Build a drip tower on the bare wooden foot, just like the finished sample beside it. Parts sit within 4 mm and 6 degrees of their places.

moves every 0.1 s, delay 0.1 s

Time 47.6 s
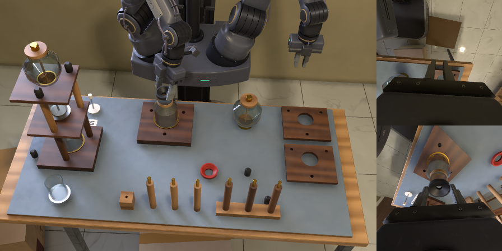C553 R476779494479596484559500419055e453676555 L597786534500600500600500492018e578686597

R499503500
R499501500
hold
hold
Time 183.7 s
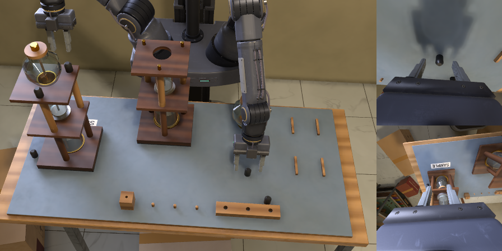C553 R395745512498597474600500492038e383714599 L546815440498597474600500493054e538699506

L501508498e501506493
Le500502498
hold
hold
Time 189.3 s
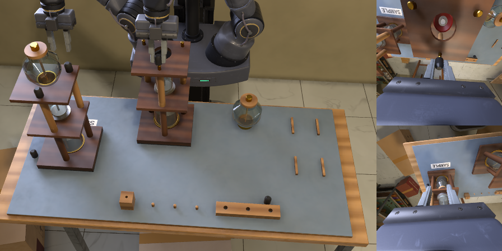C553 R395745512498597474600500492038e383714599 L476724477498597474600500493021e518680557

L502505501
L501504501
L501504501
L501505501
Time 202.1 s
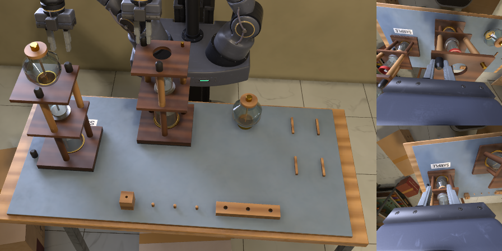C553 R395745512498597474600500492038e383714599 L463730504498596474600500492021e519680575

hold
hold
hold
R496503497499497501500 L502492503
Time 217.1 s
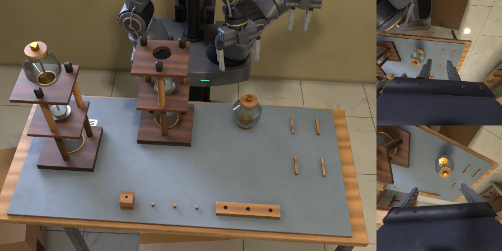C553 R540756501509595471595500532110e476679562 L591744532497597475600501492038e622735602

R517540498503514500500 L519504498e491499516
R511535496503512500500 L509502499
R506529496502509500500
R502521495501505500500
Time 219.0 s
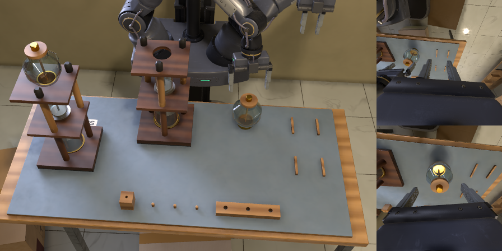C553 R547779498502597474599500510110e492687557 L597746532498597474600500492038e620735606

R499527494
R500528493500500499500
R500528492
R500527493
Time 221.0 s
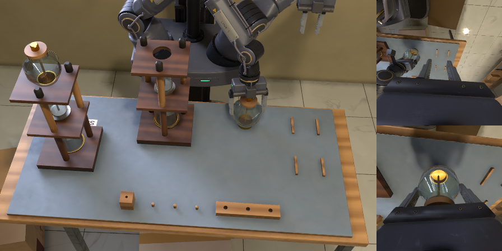C553 R548801492503597474599500510100e501696549 L597746532498597474600500492038e620735606

R499474500
R498460500
R497450500
R495444499500498500500
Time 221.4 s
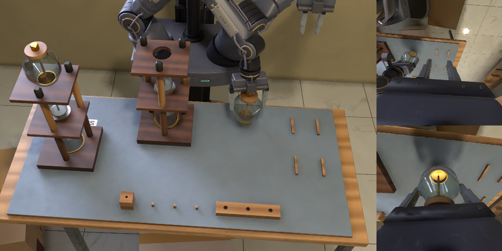C553 R548793492503597474599500510100e497692551 L597746532498597474600500492038e620735606

R493442497500496500500
R490442495499495500500
R487443494499495500500
R485445494500496500500
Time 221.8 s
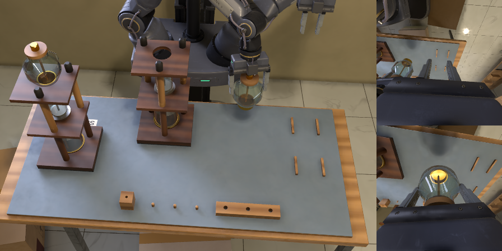C553 R544767490504596474599500516100e484683554 L597746532498597474600500492038e620735606

R483445493500496499500
R480446492499496499500
R477448491499495500500
R473447491499495500500e481494502
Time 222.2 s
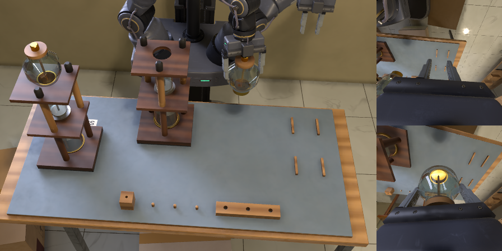C553 R537745487506596474598500522100e474679554 L597746532498597474600500492038e620735606

R470449491500495500500e482494501
R468453492500496500500
R465454492500496500500
R461457494500495500500
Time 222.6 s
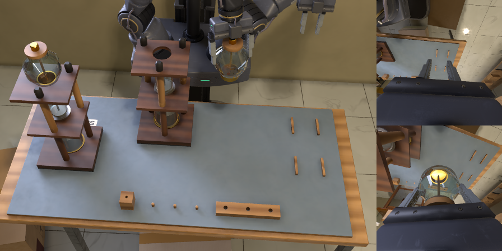C553 R525724483508596475596500528100e466677554 L597746532498597474600500492038e620735606

R458461497500495500500
R454464500499495500500
R452469505500495500500
R448474510500495500500
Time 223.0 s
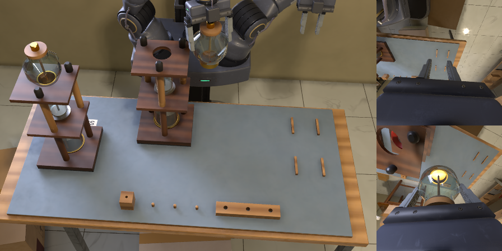C553 R508709482510596475593500536100e454675556 L597746532498597474600500492038e620735606

R448482515500495500500
R450490521500495500500
R457499523500496500500
R465506521
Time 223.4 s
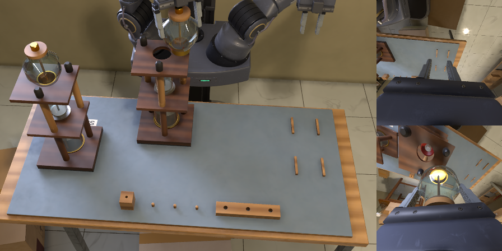C553 R487703488511596476591500542100e438675564 L597746532498597474600500492038e620735606

R474511517
R483515512
R492515507
R497511503
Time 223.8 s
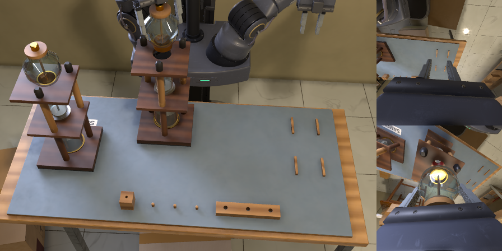C553 R477709494512596476590500543100e428676570 L597746532498597474600500492038e620735606

R499505501
R499502501
hold
hold
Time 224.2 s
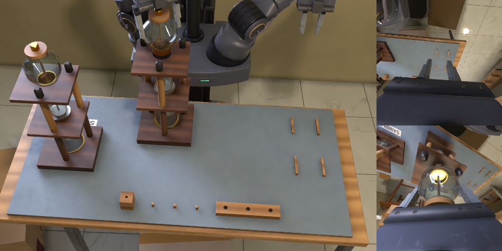C553 R477712494512596476590500543100e428677570 L597746532498597474600500492038e620735606

hold
R499501500
R499504499
R499505499
R499503500
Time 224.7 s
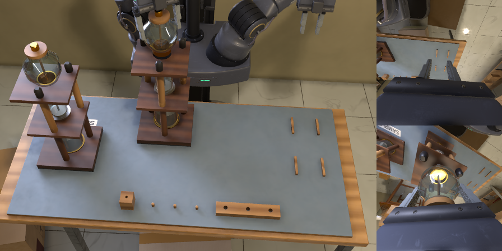C553 R477713494512596476590500543100e428677570 L597746532498597474600500492038e620735606

R499503501
R499503501
R499504501
R499505501
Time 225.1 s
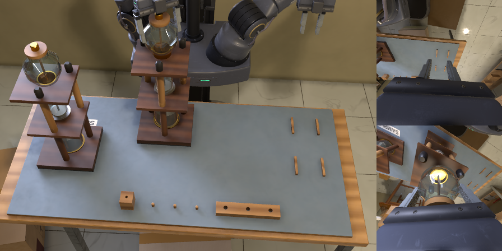C553 R477715494512596476590500543100e427677570 L597746532498597474600500492038e620735606

R499507501
R499508501
R499507501
R499506501
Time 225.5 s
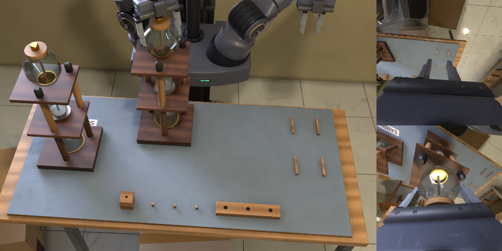C553 R477719494512596476590500543100e426677571 L597746532498597474600500492038e620735606

hold
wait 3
R499501501500500500510
hold
hold
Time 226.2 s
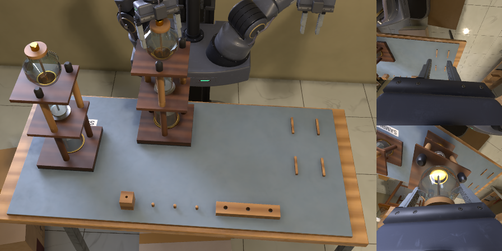C553 R477720494511596476590500543100e426677571 L597746532498597474600500492038e620735606

hold
R499500500
hold
R499497501
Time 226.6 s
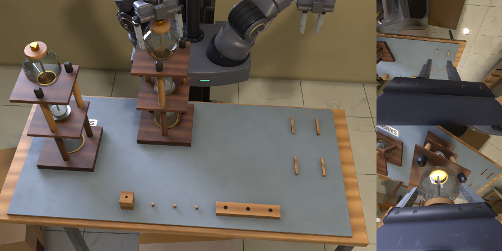C553 R477721494511596476590500543110e426677571 L597746532498597474600500492038e620735606

R497486504
R496472507
R494459510
R493452513
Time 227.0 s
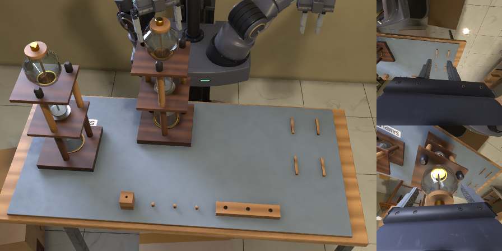C553 R476711496511596476590500543110e426677571 L597746532498597474600500492038e620735606

R491452519
R489457524
R486467527
R486476526
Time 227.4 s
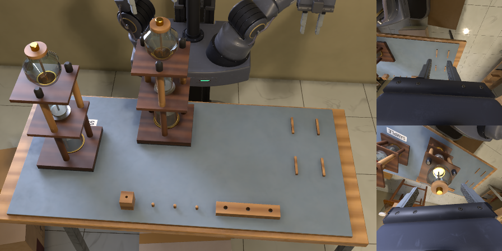C553 R472693505512596476590500543110e425677572 L597746532498597474600500492038e620735606

R488482523
R491487518
R494493510
hold
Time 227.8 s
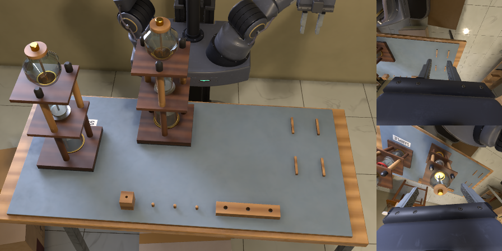C553 R468687512512596476590500543110e422678574 L597746532498597474600500492038e620735606

R499500500
hold
hold
hold
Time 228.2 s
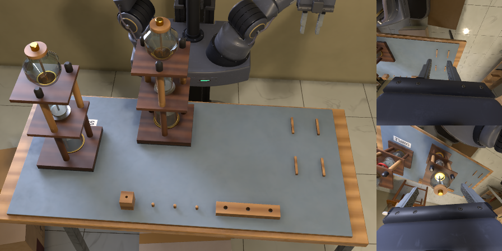C553 R468687513511596476590500543110e422678574 L597746532498597474600500492038e620735606

hold
hold
hold
hold
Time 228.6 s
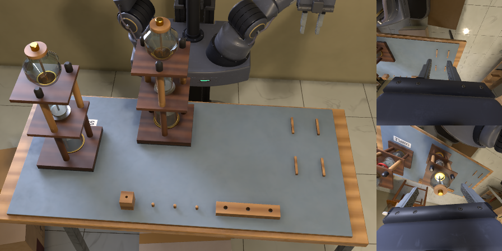C553 R468687512511596476590500543110e422678574 L597746532498597474600500492038e620735606

done
